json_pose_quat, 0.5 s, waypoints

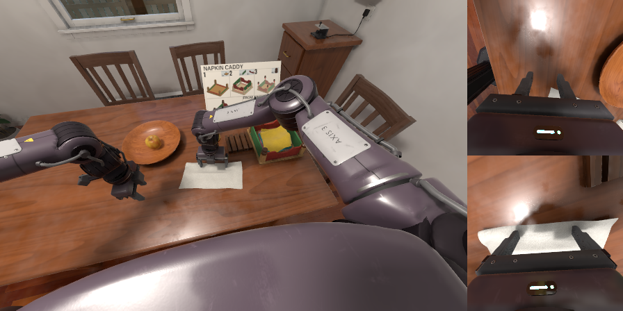R 518 1 17, 0 0 -100, -21 -98 0, 110. L 403 274 118, 1 0 -100, 100 -1 1, 49. Base. Head -12 56. Camera 126 -12 666, 54 -12 -83, -21 -98 0
{"right": {"position": [0.518, 0.001, 0.017], "rotation": [0.002, -0.994, 0.107, 0.003], "gripper": 0.110}, "left": {"position": [0.403, 0.274, 0.118], "rotation": [0.003, 0.710, 0.704, 0.002], "gripper": 0.049}, "base": [0.000, 0.000, 0.000], "head": [-0.208, 0.976]}

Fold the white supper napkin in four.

{"right": {"position": [0.518, 0.002, 0.013]}}
